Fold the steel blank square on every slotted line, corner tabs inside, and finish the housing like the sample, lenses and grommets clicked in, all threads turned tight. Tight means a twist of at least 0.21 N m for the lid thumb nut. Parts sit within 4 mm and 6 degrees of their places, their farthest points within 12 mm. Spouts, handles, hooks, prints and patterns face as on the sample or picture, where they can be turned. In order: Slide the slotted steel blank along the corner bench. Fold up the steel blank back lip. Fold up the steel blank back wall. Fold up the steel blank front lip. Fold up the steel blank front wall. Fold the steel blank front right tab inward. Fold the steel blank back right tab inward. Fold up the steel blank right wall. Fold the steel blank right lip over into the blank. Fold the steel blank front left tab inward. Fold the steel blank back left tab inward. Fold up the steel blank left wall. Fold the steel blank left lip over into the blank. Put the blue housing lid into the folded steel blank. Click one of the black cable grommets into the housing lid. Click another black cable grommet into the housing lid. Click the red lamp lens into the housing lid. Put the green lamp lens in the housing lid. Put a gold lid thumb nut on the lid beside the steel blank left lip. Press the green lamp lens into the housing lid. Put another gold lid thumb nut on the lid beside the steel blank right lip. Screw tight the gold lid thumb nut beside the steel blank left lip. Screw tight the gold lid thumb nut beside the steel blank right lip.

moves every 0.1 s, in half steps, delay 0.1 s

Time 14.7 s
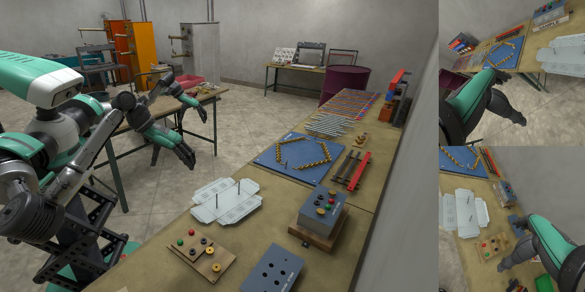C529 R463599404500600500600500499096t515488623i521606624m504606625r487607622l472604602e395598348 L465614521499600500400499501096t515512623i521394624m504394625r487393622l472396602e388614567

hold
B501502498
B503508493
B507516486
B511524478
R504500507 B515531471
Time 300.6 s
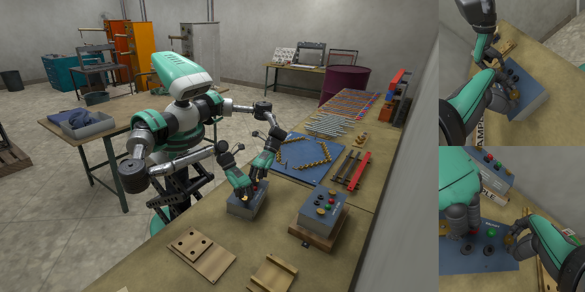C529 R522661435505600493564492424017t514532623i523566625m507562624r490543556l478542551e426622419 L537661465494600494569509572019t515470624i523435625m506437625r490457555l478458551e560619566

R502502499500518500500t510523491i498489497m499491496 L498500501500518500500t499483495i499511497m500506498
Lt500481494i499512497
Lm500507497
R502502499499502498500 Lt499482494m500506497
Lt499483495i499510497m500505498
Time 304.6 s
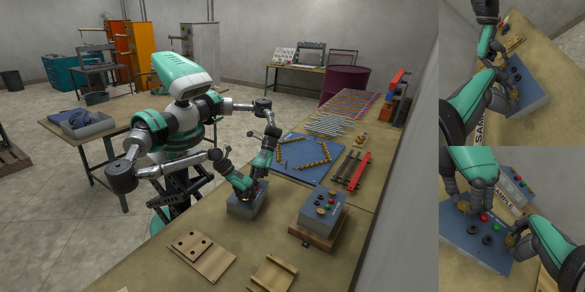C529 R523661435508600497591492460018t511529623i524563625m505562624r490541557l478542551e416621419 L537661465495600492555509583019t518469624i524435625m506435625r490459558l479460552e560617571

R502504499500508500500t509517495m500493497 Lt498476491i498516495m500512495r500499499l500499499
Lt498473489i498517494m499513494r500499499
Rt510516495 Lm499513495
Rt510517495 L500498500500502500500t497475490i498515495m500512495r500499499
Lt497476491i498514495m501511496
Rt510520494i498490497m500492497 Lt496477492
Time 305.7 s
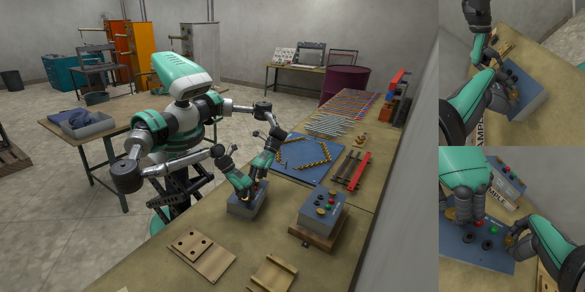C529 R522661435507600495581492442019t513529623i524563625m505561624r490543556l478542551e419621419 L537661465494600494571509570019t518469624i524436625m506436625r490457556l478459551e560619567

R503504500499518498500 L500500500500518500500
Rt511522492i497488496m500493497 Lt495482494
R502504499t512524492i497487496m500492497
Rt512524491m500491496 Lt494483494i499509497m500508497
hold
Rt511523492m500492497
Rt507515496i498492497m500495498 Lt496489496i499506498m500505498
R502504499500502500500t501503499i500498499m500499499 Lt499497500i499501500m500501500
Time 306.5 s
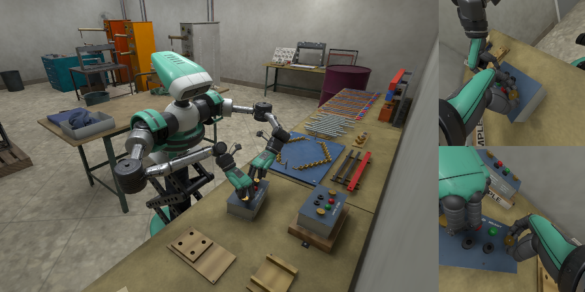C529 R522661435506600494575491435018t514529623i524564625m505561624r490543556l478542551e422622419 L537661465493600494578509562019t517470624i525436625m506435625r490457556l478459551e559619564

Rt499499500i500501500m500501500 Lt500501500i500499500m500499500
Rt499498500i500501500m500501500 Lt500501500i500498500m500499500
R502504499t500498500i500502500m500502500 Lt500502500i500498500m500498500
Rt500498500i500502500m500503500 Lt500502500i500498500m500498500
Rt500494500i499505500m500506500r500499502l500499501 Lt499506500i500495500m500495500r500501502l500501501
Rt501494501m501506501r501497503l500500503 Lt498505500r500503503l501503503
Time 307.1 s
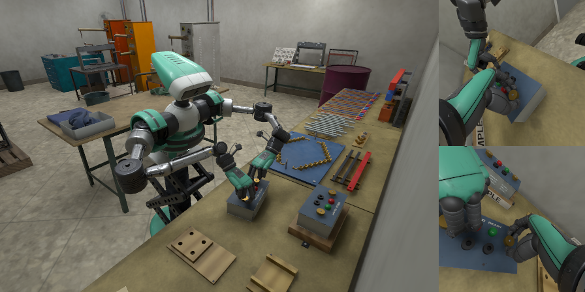C529 R523661435506600494575492434024t513527623i525566625m505564624r490543556l478542551e423622419 L537661465493600494578509562025t517472624i524433625m506432625r490457556l478459551e559619564

Rt502493502r500498506l500499504 Lm501498500r500502506l501502505
Rt502493502m501502501r500499504 Li499499500r500501504
Rt502493502l501497504
Rt502493502m500501500r500500502l501498503 Lr500500502l500500502
R500506503500496500500t502496501r500500502l500500502 L500500500500496500500r500500502
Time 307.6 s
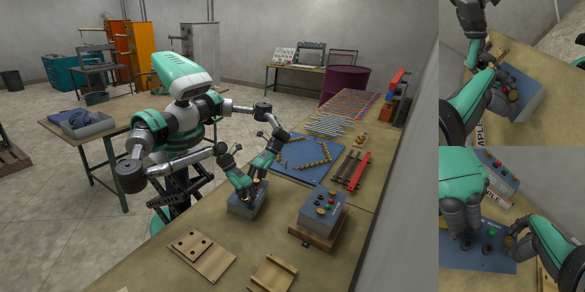C529 R523661434506600494574491434031t514525624i524571625m506570625r490540562l478539557e423621419 L537661465493600494578509562033t516477624i523429625m507429625r490460562l479461556e559619564

R500506503500484500500t502496501m500499500r500500502l500500502 L500500500500484500500t499500500i500501500m500501500r500500502l500500502
R498506501500472500500m500499500r500500502 L501500502500472500500r500500502l500500502
R498506501500468500500t502495501r500500502 L501500502500466500500t500499500r500500502
R498506501500466500500r500500502 L500500500500466500500r500500502l500500501
R500506500500466500500 L500500500500468500500
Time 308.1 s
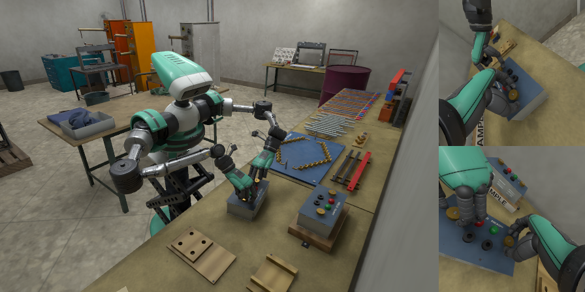C529 R523661435507600495586492449031t516525624i524571625m506570625r490540565l478539559e419621419 L538661465495600493564509576032t515477624i523430625m507430625r490460565l478461559e560618568

R500506500500466500500t499494501 L500498500500468500500e502482522
R499506498500466500500 L502500499500466500500
R499506498502470499500t497494501 L502498499498470501500
R499506498502482499500t496494501 L500500500498484501500
Rt495494501
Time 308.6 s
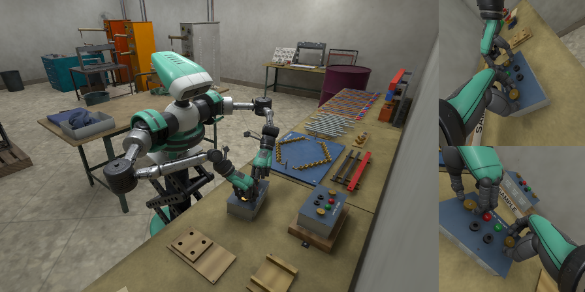C529 R523661435508600498596492475032t518524625i524571625m506570625r490540566l478539559e414621419 L538661465496600492541509591032t515476624i523430625m507430625r490460566l478461559e560615573

hold
Rt497502500i500497500m500496500 Lt500497500i500504500m500504500
Rt498506499i500496500m500495500 Lt500496500i500505500m500505500
Ri500496500m500495500 Lt500496500i500502500m500505500
Rt498506500i500496500m500496500 Lt500497501i500499500m500499500
Rt499504500i500496500 Lt500497501m500499500
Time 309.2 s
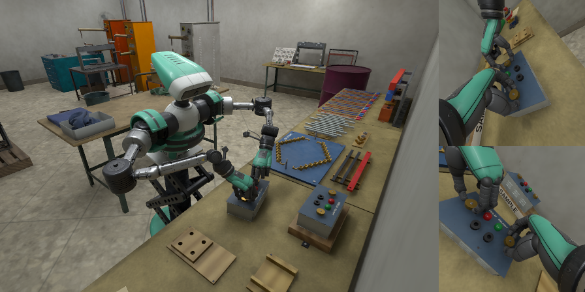C529 R523661435508600499597492476026t516526624i523567625m506565625r490540566l478539559e413621419 L538661465496600492540509591025t515473624i524433626m507433626r490460566l478461559e560615574

Rt499501500i501500500 Lt500495498i500505499m500505498
Rt501517495i499493498m500492497r500500498l501501499 Lt502482494i499512497m499512496r500500497l501499498
Rt503531488i498487495m500486493r500500497l501501497 Lt502478491i498515496m499514495
Rt503533486i498486495m499485493r500500497 Lt503475490i498515495m499515494r500500497l501499497
Rt503532487i498485495m499485493r500500497l501500497 Lt502477491i498513496m500512495r500500497
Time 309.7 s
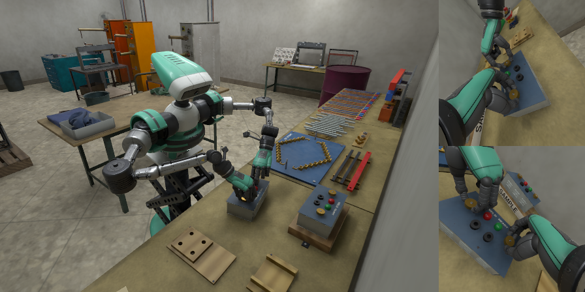C529 R523661435508600499597492476019t516529624i524564625m506562625r490540564l479540558e413621419 L538662465496600492540509591019t515469624i524434625m506435625r490460564l479460558e560615574

Rt503530488r500500497 Lt502479492l500500498
Rt503528489i498486495m500487494r500500497l500500498 Lt502480493i498511497m500511496r500500497l500500498
R502504499497504500500t502525491i498489496m500488495r500500497l500500498 L500498500500504500500t502482493m500510496l500500498
R501506502498516501500t502521493i498491497m500490496l500500498 L500498500500516500500t501483494i498510497m500509496r500500497l500499498
R503504500500530500500t501518494i498491498m500491497r500501497l500501498e514496498 L500500500500528500500t501485495m500509497l500499498
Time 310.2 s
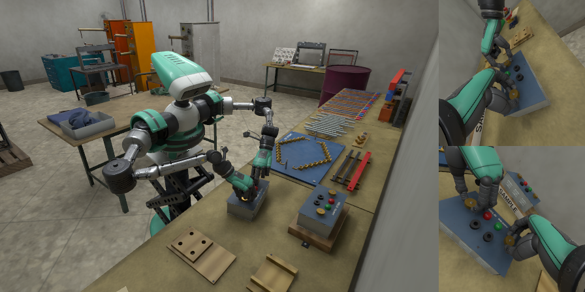C529 R523661435508600498596492475018t516530624i524564625m506562625r490540560l479540554e413621419 L538662465496600492541509591019t516468624i524435625m506435625r491460560l479460554e560615574

R502504499499536498500t502516495i498492498m499492497l500501498 L500500500502536499500t501483494m500510496r499499498l500499498
R502504499499532498500t504516496i499494499 L500500500500532500500t500481493i498512497l500499498
R502504499500520500500t505515496m499493497r500501499l500501499 L498500501500520500500t499479492i498513496m500512495e498500486
Rt507514496i499496498 Lt498478491r500499499
Rt507513497i499496499m500494498r500501499
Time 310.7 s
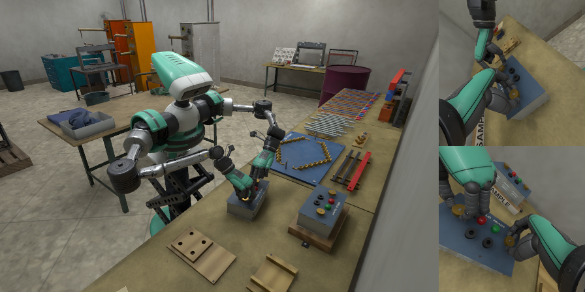C529 R523661435508600496588492453019t512529624i524563625m506562625r490541557l478541551e417621419 L538662465495600493562509578018t519468623i524435625m506435625r490459557l478458551e560618569

Rt508513497r499501499 Lt497479492r500498499
Rt508518495i499493498m500491496r499502499
hold
R501504502500504500500 L500498500500504500500
R501506502500516500500t508517495m500492497 L500500500500516500500t496479492i499511496
R501506502499528498500 L500500500500526500500
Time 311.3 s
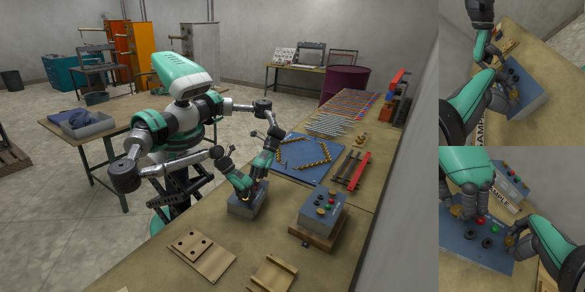C529 R523661435507600496587492451019t513529624i524563625m506562625r490543556l478542551e418621419 L538662465495600493564509577018t518468623i523435625m506435625r490457556l478458551e560617569

R501504502499532498500t509517495 L500500500500530500500
R501504502500528500500i498494498m499491496 L503500500500528500500
R501504502500518500500t511516496 L502500499500518500500t495478492m500512495
hold
Rt512517495i498491497m500493497
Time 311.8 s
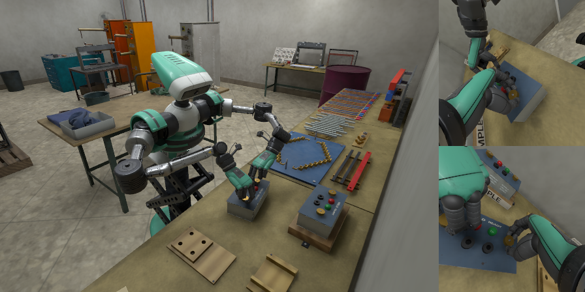C529 R523661435506600494575492434019t512529624i524564625m506561625r490543556l478542551e423622419 L538662465493600494578509562018t518468623i524436624m506436625r490457556l478458551e559619564

hold
Lt494477491
hold
Rt513525491i497487496m499489495 Lt495469486i498514495m500516493
Rt513538482i496480492m499483491r500500501 Lt498458476i497521491m499522488
R503504500500504500500t514542479i496478491m499481490 L500500500500504500500
R504504502500514500500i495477490m500482491 L500498500500514500500t500456475i496521492m501525487
R504504502502524499500t513539480i495476490m502486493r500500499 L497498497500524500500t502459477i497511496m505528485
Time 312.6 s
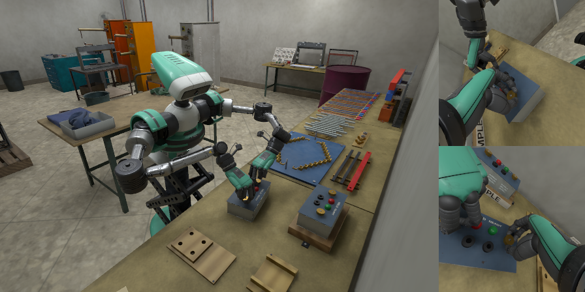C529 R522661434506600494573492432014t514531623i526564625m502557623r490543557l478542551e423622419 L538662466493600495579509561011t514466623i524445622m499436624r490457556l478458551e559619564

R503504503500530497500t513536482i496479492m502489495 L497498497500530500500t501462479i497509497m505527485
R505504506499528498500t512532486i496480493m500491496 L497500497500528500500t499465483i498506498m501523489
Rt512526490i494482494m500493497 L499500496500516500500t497473488m500518492
Rt508519493i495482495m501497499 L502500499t502516507i501491504m501492505r500503510l501503509
Rt505515495i496484495m501500500
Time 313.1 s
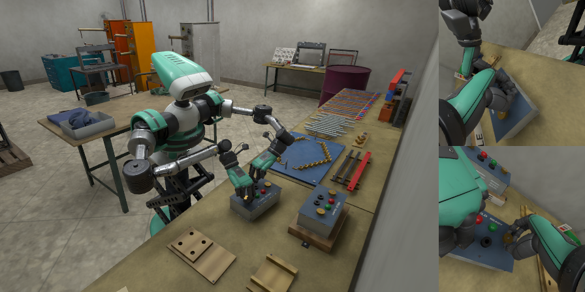C529 R523661435505600493560491420014t520533623i525568626m505555623r490543556l478542551e429623420 L538662465492600496589508545000t513452618i523447622m506446621r490457556l478458551e557620557

Rt503513496i496485496m500501500
Rt502511497i496486496m500501500
R498504501501502502500t502513496i496482495m500499500
Rt503519493i497478492m500497498
R497504500t503524490i497476491m500494497
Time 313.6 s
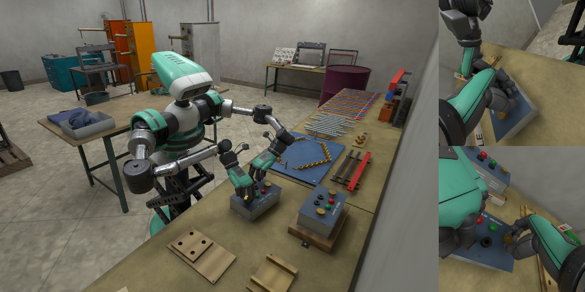C529 R523661435505600493559491420015t519532624i524568626m506557624r490543556l478542551e429623420 L538661465493600496589508545014t515467625i523439626m507439625r490460566l479461560e557620557

R500500500500500500500i496476491m500495498
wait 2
Lt500500499
hold
Rt502515495i498485496m500498499 L500492500t500504500i500497500m500496500
Rt500502500i500497500m500499500 L500472500500498500500t500509500i500491499m500491500
Rt500499500i500501500m500501500 L503460497500492500500t500510500i500491499m500490500
R501500502t500499500i499501500m500502500 L514472491500480500500i500493500
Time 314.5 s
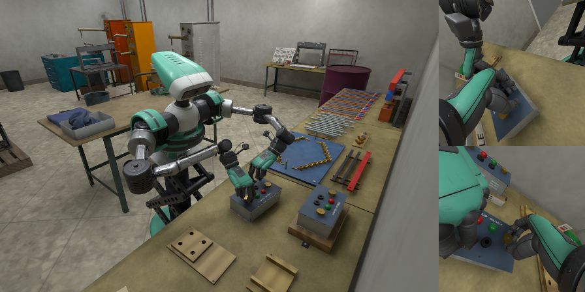C529 R523661435505600493559491420015t518532624i525568626m505556623r490543556l478542551e429623420 L538659465493600496589508545021t515471624i523435625m507435625r490460566l479461560e558619557

R504500502t500498500i499502500m500502500 L523490486500470500500t500503500
R507500502t500497500m500503500 L530498486498464501500
R508500504500498500500t499492500i500506499m500512501r500498502l500499501 L530500486498464501500
R507500502500494500500t498491500i500504499m501515501r500497504l500499503 L528500484498462501500e504490517
R503500500500488500500t498491500i500500499m501514501r500498506 L528500484500464500500e503486513
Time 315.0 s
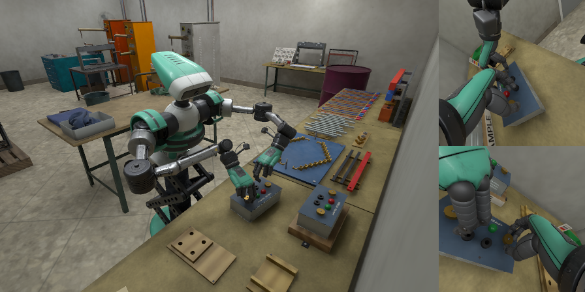C529 R524661435505600493559492420024t518528624i524572626m505562624r490542556l478541551e430623420 L543656462493600494575509566035t515478624i523429625m507428625r490460566l479461560e558618560

R500500500499482498500t497492501i500497500m501505501l501499505 L525502487500468500500
R498502501499478498500m500499501 L517506489500474500500
R500502500500476500500r500500502l500500503 L510514494
R499502498500474500500t498497501m500498500r500500502l500500502 L503522497499494498500
R499504498500472500500r500500502 L502528499
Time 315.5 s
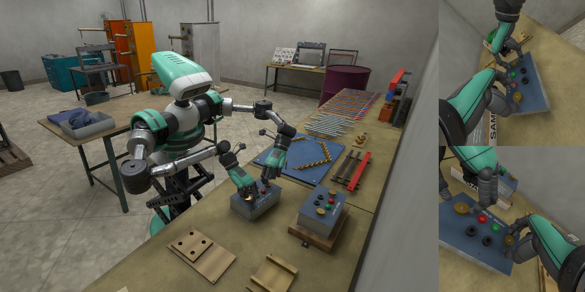C529 R525661435506600494572491431037t516520624i524572625m506572625r490540563l478540557e426622419 L549657458495600493556509583035t515478624i523429625m507428625r490460566l479461560e559616563

R499504498500472500500t497499501r500500502 L500524500
R499504498500472500500r500500502l501500501
R499504498500474500500t497499500
R499504498500478500500t497500500
R499504498499482498500
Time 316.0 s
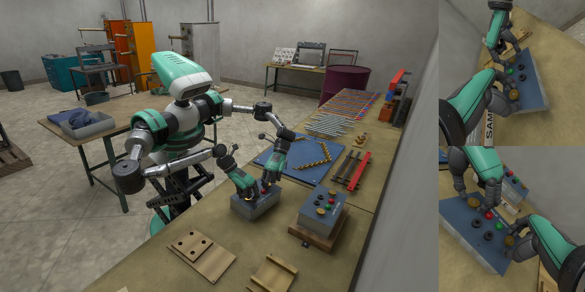C529 R525661435508600496586491450036t515520625i524572625m506571625r490540566l479540559e420622419 L549662458495600492555509583035t515478624i523429625m507428625r490460566l479461560e559618564

R499504498499486498500l500499500
R499506498500490500500t498501500
R500506497t498500499 Lt500500501
Rt498501499
hold
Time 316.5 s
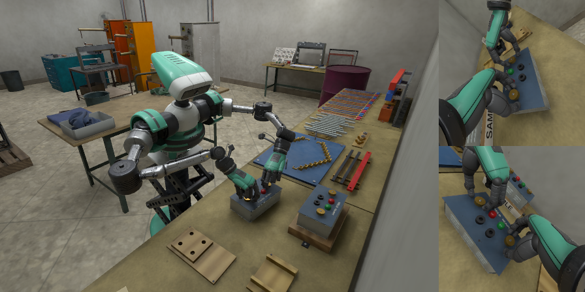C529 R525661436508600497591491460036t515521625i524572625m506571625r490540566l479539559e418622419 L549662458496600492555509583035t515478624i523429625m507428625r490460566l479461560e559618563

hold
hold
Rt499501500
hold
Lt500500499
Rt500501500
hold
Rt500502501
hold
hold
Rt501502500 L500502497
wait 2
Lt500499501
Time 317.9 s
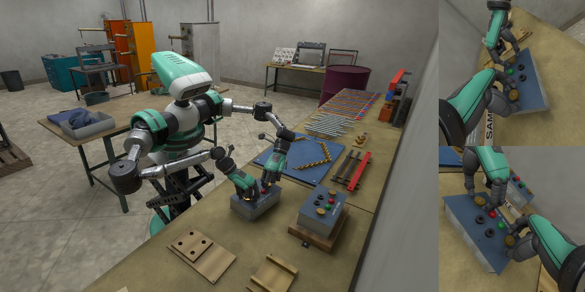C529 R525661435508600497591491460034t514522625i524572625m506571625r490540566l479539559e418622419 L549662458496600493555509583035t515478624i523429625m507428625r490460566l479461560e559618563

Rt501503499i500498500m500498500 Li500501500m500501500
R502506499 Lt500497500i500502500
R504508499t501504500 L503504497t501486497i500507499m499507498r500500498l500499498
R504508499t500505500i500494500m500495500 Lt502474492i499513497m499513496r500500497l500500497
Rm500495500 Lt504465485i498518494m499518493r500500497l501500497
Rt501506500i500494500m500495500 Lt504466484i498518494m499515494r500500497l501500497
Rm500499500 Lt505466484i498519493m500515494r500500497
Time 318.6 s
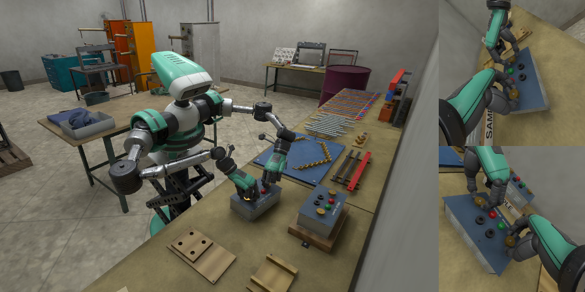C529 R525661436508600497591491460026t514525625i524566626m506566626r490540566l479539559e418623419 L549662458496600493555509583018t515468623i523434624m506436623r490460563l479461557e559619563

Rt501503499i499498499m500498499 Li497520493m500515494r500500497l500500498
Rt502515496i498493498m500492497r500500498l500501499 Lr500499497l500500498
Rt503527490i498487495m499486494r500500497l501500497 Ll500499498
Rt505537483i497481492m499482491r500500497l501500497
Rt504535484i497483493r500500497l501501497 Lr500499498l500499498
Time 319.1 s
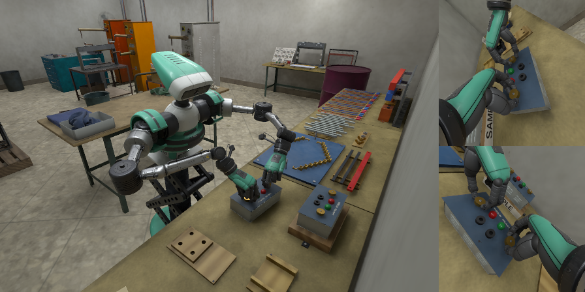C529 R525661436508600497591491460019t515529624i524562625m506564625r490540564l479539558e418623419 L549662458496600493555509583018t515468623i523435625m506437624r490459559l479460553e559619563

Ri497483494m500482492r500500497l501501498
Rt504532486r500500497l500500498
Rt504530488i498485495m499484493r500500497l500500498 Lt505467485i498519494m499514494r499499499l500499499
R500506497500510500500t503526490i499487495m498486494l500500498 L500500500500508500500
R500506497500520500500t502522493i499489497m499488496r500501497l500501498 L500500500500520500500
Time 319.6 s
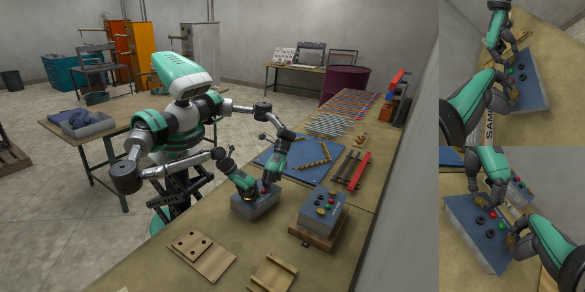C529 R525661436508600497591491460018t515530624i523562625m507564625r490540560l479540554e418623419 L549662458496600493555509583018t515468623i524435625m506437624r490458557l478459551e559619563

R500506497498526501500t502518494i499491497m500490496l500501498e518496500 L499502498501526502500t504471487i497517494m500512495r500499499
R500506497498528501500t503515496i498493498m500491497 L499502498501526502500t502473488i497517494m500511495
R500506497500528500500t504513496i498494498m500492497r500501499l500501499 L497502500500526500500t501474489i497516494m500509496
R499506496500528500500m499491497 L497502500500528500500t500475490
R499506496500528500500t506516495m499490496r500501499 L497502500500528500500
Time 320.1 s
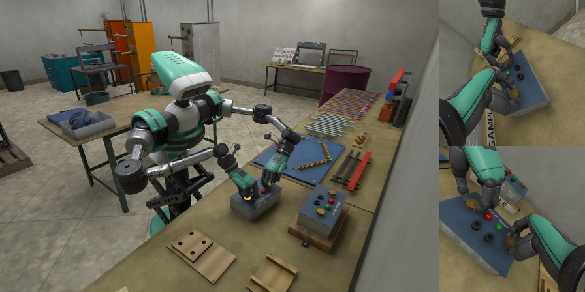C529 R526661436507600495581491443019t511529624i524561625m506565625r490541557l478541551e423622419 L550662458494600493570509571018t518468623i523434625m505438623r490457556l478458551e557620557

R497506497500528500500t507519494i498492497m499489495r499501499 L498502501500528500500t499472488i499519494m500510496e491494471
R497506497500520500500t509523493i498491497m500488495r499502499 L497500503500520500500t498469486i499520493m500511495
Rt510524492i498490496m500487494 Lt497468485i498522492
Rt511524492 Lt496470486i496520492
R499504496498504501500 Lt495471487i496519493
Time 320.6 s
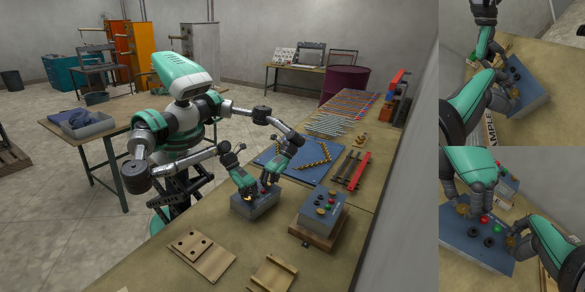C529 R526661436506600494571491430017t509530623i525560625m506564625r490543556l478542551e427623420 L550662458493600494582509557016t520467623i525434625m504439623r490457556l478458551e556620552

Rt512522493i497491497m499488495
Lt495472487i498519493m502510495
Rt511519495i497493498m500490496 Lt495476490i498516495m501509496
Rt505508498i499497499m501496498 Lt498490497i499507499m501504499
Rt500499500i501500500m501500500 L497500500t500501500i499500500m499500500
Rt500499500i500501500m500501500 Li499499500m500499500
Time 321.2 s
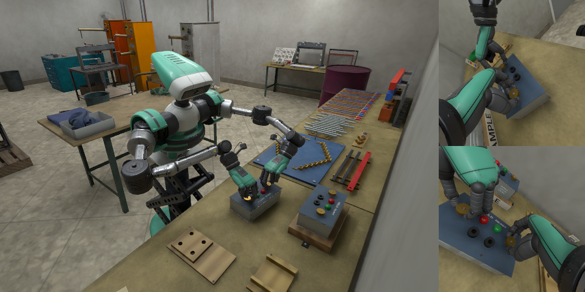C529 R526661436506600494570492430018t510530623i525561625m506564625r490543556l478542551e428623420 L550662458493600494582509557017t520468623i524433625m504438624r490457556l478458551e556620552

Rt500498500i500502500m500502500 Lt499501500i499498500m500498500
Rt500498500i500502500m500502500 Lt499501500i500498500m500498500
Rt500495500i500504500m500504500 Lt499504500i500496500m500495500r500500501
Rt503493501i499508500m500505500r500499502l500499501 Lt497507501m501493501r500501502l500501501
Rt505492501r500498506l501498505 Lt495508501i500499500m502493501r500502506l501502505
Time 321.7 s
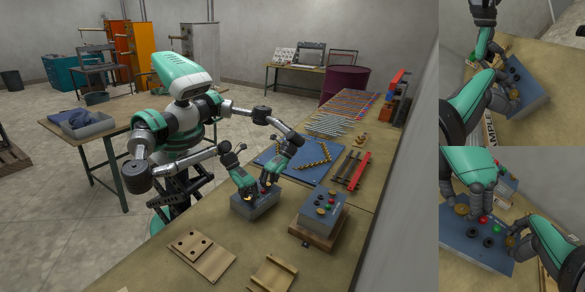C529 R526661435506600494570491429024t510527623i525564625m506568625r490543556l478542551e428623420 L549662458492600494582509556024t520471623i523430626m504435624r490457556l478458551e556620552

Rt506492502i499504500r500499504l500499504 Lt494508501m502497501r500501504l500501504
Rt506492502r500499506l501498504 Lt495507501l501502504
Rt506493502r500499505l501498503 Lt496506500r500502503l501502503
Rr500498503l501499503 L503504500t497505500r500502504l501501503
Rr500500502
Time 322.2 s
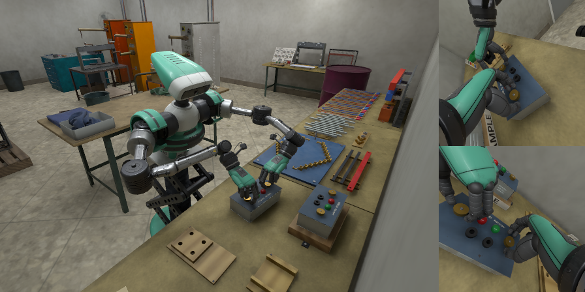C529 R525661435506600494570491429034t515522624i524571625m506571625r490541564l479538557e428623420 L549661458493600494582509556035t514478624i523429626m506429625r490459562l479462556e556620552

Lr500500502
Rr500500501l500501501 L503502500l500500501
R500496500 L503492500t499502501r500499501
R500482500 L503478500t500502501r500499501
R500478500t500499500 L502476499t502498500l500499501
Rt497503499 L498486501t502497500
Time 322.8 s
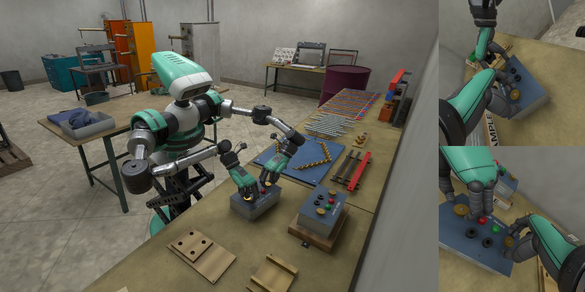C529 R526660435505600494570492429039t518518625i524571625m506571625r490540566l478539559e428622420 L549660458492600495582509557038t513482625i523429626m506429625r490460566l479462559e556619552

Rt497504499 Lt502497500
Lt501498500
Rt499502500
hold
hold
hold
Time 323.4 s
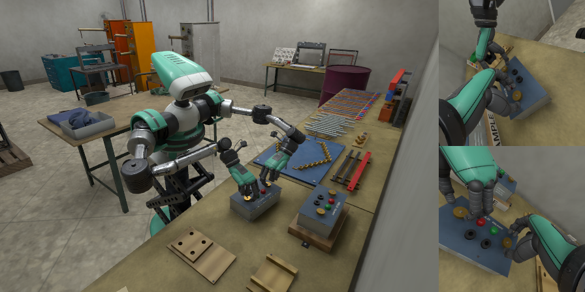C529 R525658435506600494570491429034t515522624i524571625m506571625r490540566l478539559e428622420 L549658458493600494582509557035t515478625i523429626m506429625r490460566l478461560e556618552

hold
hold
L498498501
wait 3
R502498499508500506500 L499500498506500492500
R502498499513494513500 L499500498511494485500
R502500499509468511500 L499500498511458488500
